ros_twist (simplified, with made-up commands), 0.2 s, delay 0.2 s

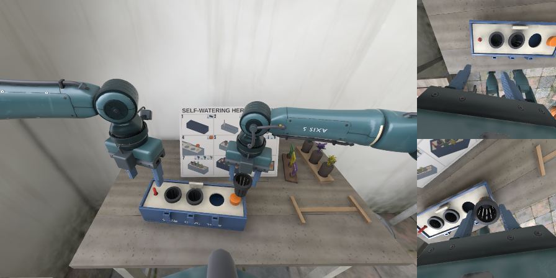R 430 -77 181, 0 0 -100, -23 -97 0, 55. L 372 181 243, 1 1 -100, -24 -97 -2, 67. Base. Head 4 38. Camera 115 6 574, 79 5 -62, 6 -100 0

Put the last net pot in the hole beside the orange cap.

right_twist: {linear: {x: 0.000, y: 0.000, z: 0.000}, angular: {x: 0.00, y: 0.00, z: 0.00}}
right_gripper: {position: 0.053}
left_twist: {linear: {x: 0.000, y: 0.000, z: 0.000}, angular: {x: 0.00, y: 0.00, z: 0.00}}
left_gripper: {position: 0.068}
cmd_vel: {linear: {x: -0.023, y: -0.169}, angular: {z: 0.53}}
head: {pan: 0.00, tilt: 0.00}
